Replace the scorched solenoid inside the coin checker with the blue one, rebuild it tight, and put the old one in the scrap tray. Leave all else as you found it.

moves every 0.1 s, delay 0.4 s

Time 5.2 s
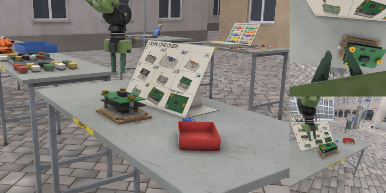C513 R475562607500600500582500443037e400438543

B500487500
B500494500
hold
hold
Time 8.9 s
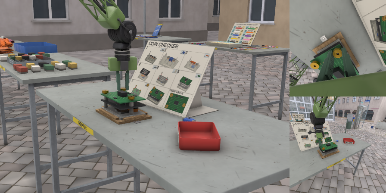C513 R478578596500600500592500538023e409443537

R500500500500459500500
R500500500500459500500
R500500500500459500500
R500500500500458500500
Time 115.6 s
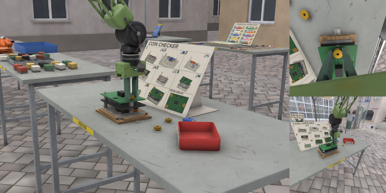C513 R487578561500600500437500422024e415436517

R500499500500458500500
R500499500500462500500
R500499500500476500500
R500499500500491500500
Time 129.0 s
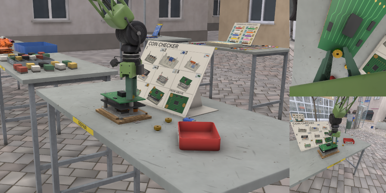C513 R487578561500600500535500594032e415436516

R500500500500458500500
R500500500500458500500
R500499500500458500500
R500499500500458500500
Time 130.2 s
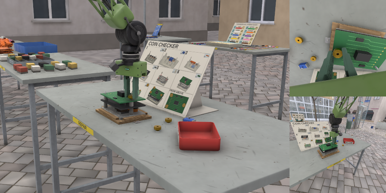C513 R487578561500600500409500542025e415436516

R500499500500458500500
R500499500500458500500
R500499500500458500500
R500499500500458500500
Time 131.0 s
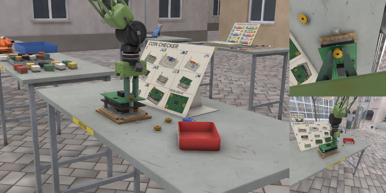C513 R487577561500600500430500428025e415436516

R500499500500458500500
R500499500500458500500
R500499500500461500500
R500498500500475500500
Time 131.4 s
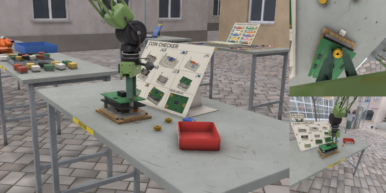C513 R487577561500600500485500401025e415436516

R500497500
hold
hold
hold
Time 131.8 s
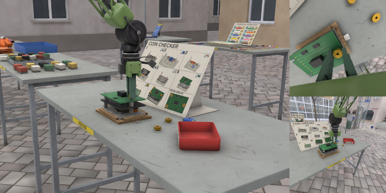C513 R487577561500600500536500407025e415436516

R500496500500503500500
R502492498500507500500
R514490491500511500500
R527494482500514500500
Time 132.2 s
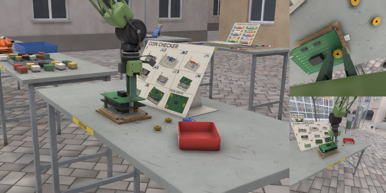C513 R487576561500600500537500407025e414435516

R537504475500516500500
R541514473500516500500
R543521473500516500500
R542525473500516500500
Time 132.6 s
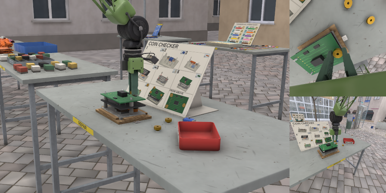C513 R493573557500600500523500403025e416435513

R539528474500516499500
R536531476500515499500
R528532481500515499500
R519530488500515500500
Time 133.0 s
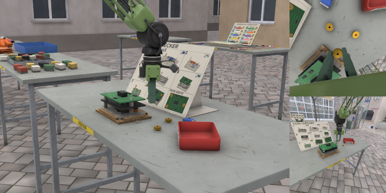C513 R510581546499600500499500400025e430444508

R510521494500513500500
R503512498500509499500
R500505500500505499500
R499503500
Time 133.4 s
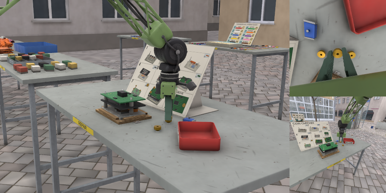C513 R522594537500600500477500403025e441455505

R500502500
hold
hold
R500500501500500500511
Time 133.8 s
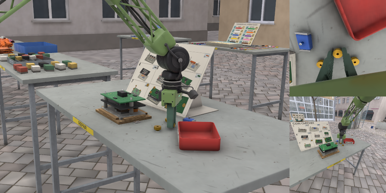C513 R523598537500600500468500405025e443458505

hold
R500500500
hold
R500498500500501500500
R500496500500503500500
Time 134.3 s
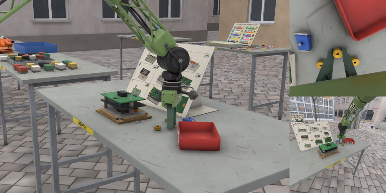C513 R523598537500600500468500405027e443458505

R500492500500506500500
R500488500500510500500
R496481503500512500500
R489475509500512500500
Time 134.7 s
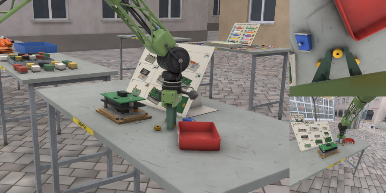C513 R523597537500600500467500406036e443457505

R481472517500511500500
R473473523500511500500
R468476526500512500500
R466478529500512500500
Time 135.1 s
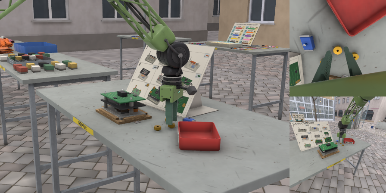C513 R522591538500600500454500411036e439452505

R466481530500512501500
R465483530500512501500
R464486530500512500500
R464487531500511500500
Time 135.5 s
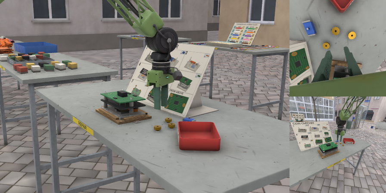C513 R510580548501600500439501421036e427443510

R463489531500511501500
R464492531500512501500
R467498528500510500500
R474506523500508500500
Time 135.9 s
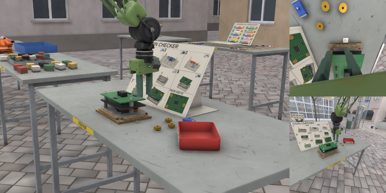C513 R495573561501600500426501433036e416437516

R483512514500505500500
R492514506
R498514502
R500512500
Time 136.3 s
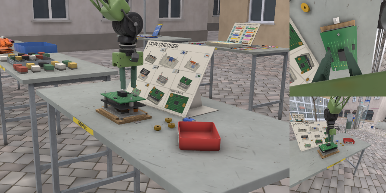C513 R481571574501600500417500445036e408434523

R500509500
R501505499
R500502499
R500501500
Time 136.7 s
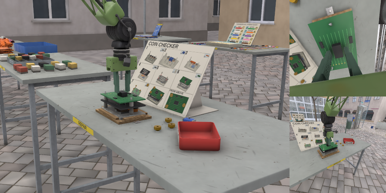C513 R478577576501600500415500447036e409436525

hold
hold
hold
R500500500500500500476
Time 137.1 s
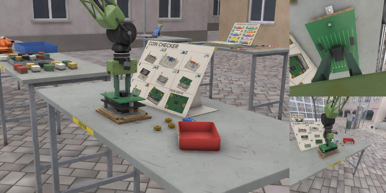C513 R478579576501600500415500447036e410437526

hold
hold
hold
hold
hold
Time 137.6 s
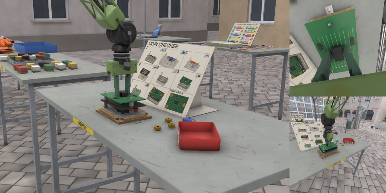C513 R478579576501600500415500447027e410437526

R500498500
R500495500
R500490500
R500485500
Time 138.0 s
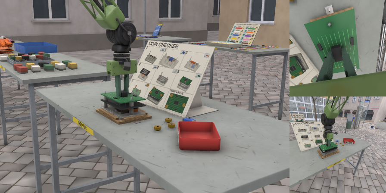C513 R478579576501600500415500447023e410437526

R498481507
R494478519
R490481533
R487488544
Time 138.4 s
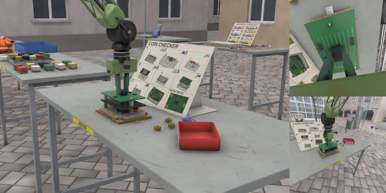C513 R478576576500600500415500447023e409435524

R486497550
R485504552
R485509551
R486513549
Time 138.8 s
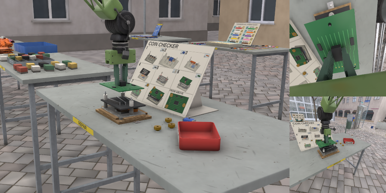C513 R475568586501600500415500447023e404435529

R486518547
R486523546
R488531542
R490537535
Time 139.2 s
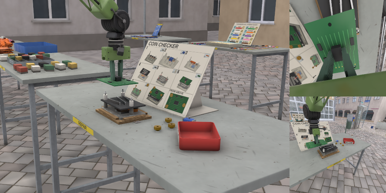C513 R469570608500600499415500447023e402442543

R493539525
R496538515501501500500
R498530507
R499518502
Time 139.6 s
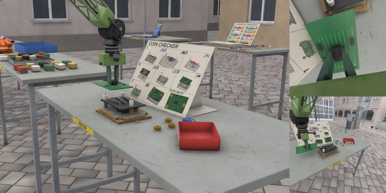C513 R464581626500600499415500447023e402454557

R499507500
R500503500
hold
hold
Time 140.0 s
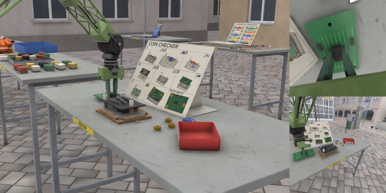C513 R463596632500600500415500448023e405461562

R500500500
hold
hold
R500500500500500501512
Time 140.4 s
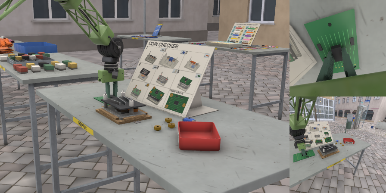C513 R463597632500600500415500448023e405462563

hold
hold
hold
R500498500
R500495500
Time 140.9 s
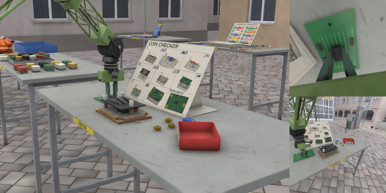C513 R463597632500600500415500448033e405462563

R500489500
R499484500
R501479495
R506475487
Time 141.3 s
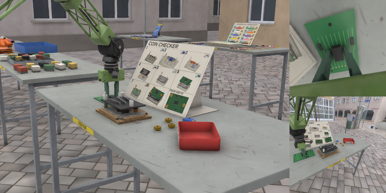C513 R463596632500600500415500448035e405462562

R511473476500500500494
R514472467
R516475462
R517478460
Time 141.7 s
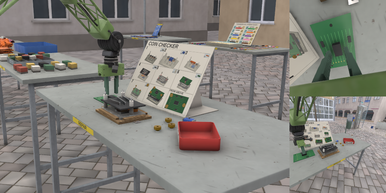C513 R464588630500600500415500448035e403457559

R518482459
R518485458
R517493462
R514502468
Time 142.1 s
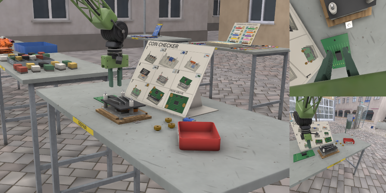C513 R470577615500600500414500448029e404447547

R509513479
R504521490
R500523499
R500520501
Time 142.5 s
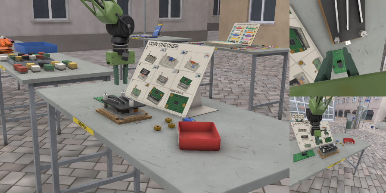C513 R477574599500600500415500448029e407442537

R500513500
R500508500
R500505500
hold
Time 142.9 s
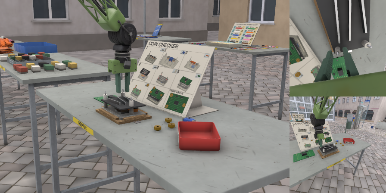C513 R478582596500600500415500448029e411445538

hold
hold
R500500500500500500479
hold
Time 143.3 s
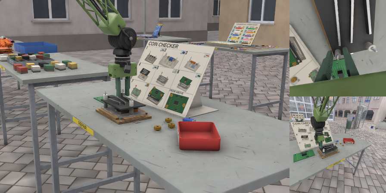C513 R478585596500600500415500448029e412446539

hold
hold
hold
hold
R500498500
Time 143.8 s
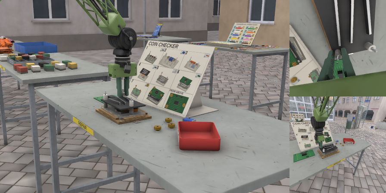C513 R478585596500600500415500448015e412446539

R500495500
R500491500
R500487500
R499482500
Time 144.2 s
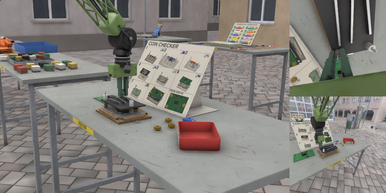C513 R478585596500600500415500448015e411446538

R499478500
R506478495
R517482486
R528490476
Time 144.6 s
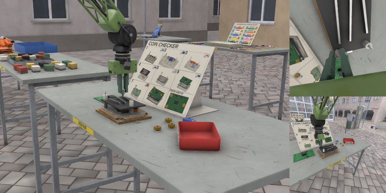C513 R478579596500600500415500448015e410444537

R535499469
R538508467
R538514467
R537518467
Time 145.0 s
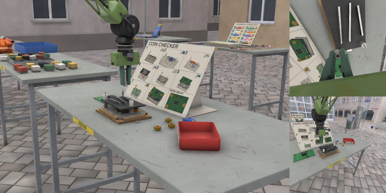C513 R484572591500600500415500448015e411441532

R536521468
R534526470
R531531473
R525534479
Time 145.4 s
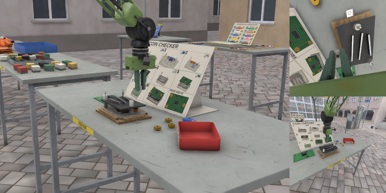C513 R499577576500600500415500448015e422446525

R516534486
R508528493
R503517498
R500508500
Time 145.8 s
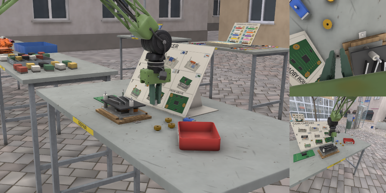C513 R512589565499600500415500448015e433455520

R499504500
hold
hold
R500501500
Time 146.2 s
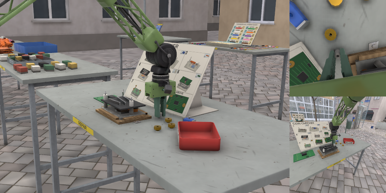C513 R514598563500600500415500448015e437460521

hold
hold
R500500500500500500513
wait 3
R500498500
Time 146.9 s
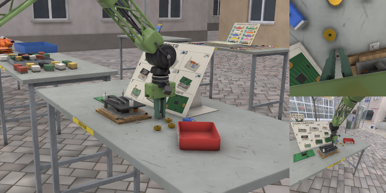C513 R514598563500600500415500448015e437460521

R500494500
R500489500
R500484500
R495477502
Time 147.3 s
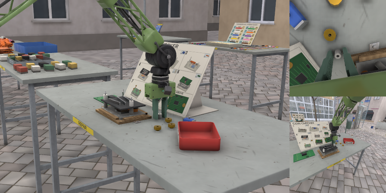C513 R514598563500600500415500448028e437460521

R486469506
R473465511
R462469515
R455474518
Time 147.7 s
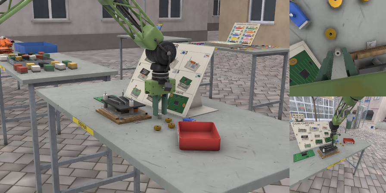C513 R514593563500600500415500448028e434456520

R451479520
R450484521
R449487521
R448491521
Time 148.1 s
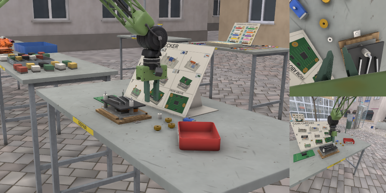C513 R502579568500600500415500448028e422444521

R448494521
R453501519
R461509515
R475517510
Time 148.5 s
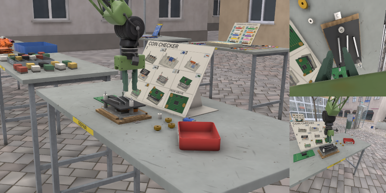C513 R480573577500600500415500448028e407434525

R489523505
R498523501
R500518500
R500512500
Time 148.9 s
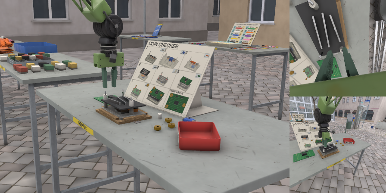C513 R462574585500600500415500448028e399432530

R500509500
R501505500
hold
R500500500
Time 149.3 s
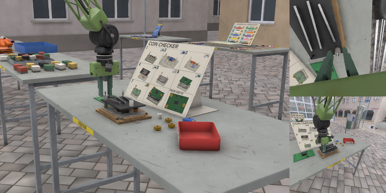C513 R460583586500600500415500448028e402435533

hold
hold
R500500500500500500480
hold
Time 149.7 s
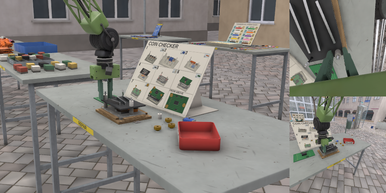C513 R460585586500600500415500448028e403436533

hold
hold
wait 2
R500498500
R500495500
